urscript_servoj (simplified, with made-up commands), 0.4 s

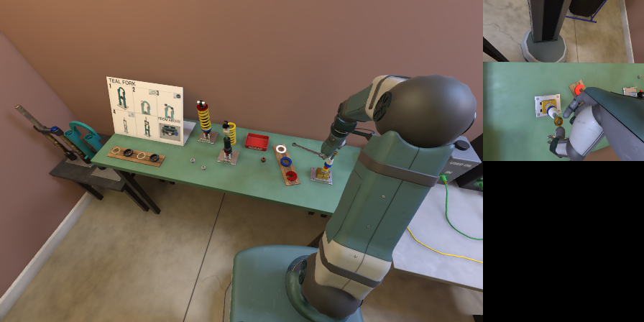R joints 18 26 107 40 -138, 539 -187 188, 40 -55 -73, -33 66 -67, 11, tips 17 28 106, 17 65 108, 6 44 74. Torso joints 655. Base. Camera 14 176 798, 60 3 -80, 4 -100 0
servoj([0.3062, 0.4451, 1.8600, 0.7063, -2.4129])
rq_move(226)
set_thumb([0.017, 0.028, 0.106])
set_index([0.017, 0.065, 0.108])
set_middle([0.006, 0.044, 0.074])
set_torso([0.655])
set_base([0.000, 0.000, 0.0000])

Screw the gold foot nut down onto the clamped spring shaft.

servoj([0.3306, 0.4829, 1.8073, 0.8391, -2.9394])
rq_move(225)
set_thumb([0.017, 0.029, 0.106])
